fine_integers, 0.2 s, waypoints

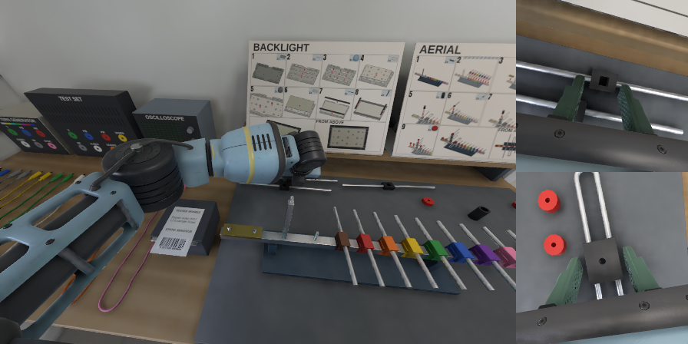R 362 -678 33, 50 7 -86, 14 -99 0, 52. L 638 -68 27, 50 0 -87, 1 -100 1, 44. Base. Camera 211 8 428, 74 7 -67, 10 -99 0
36203,-67838,3297,-29936,-2036,-8089,5246,63794,-6786,2734,30309,169,8068,4385,0,0,0

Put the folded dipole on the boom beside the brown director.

36259,-67843,3065,-29935,-2039,-8118,1247,63947,-6836,2438,30305,169,8068,385,-5,-11,-1
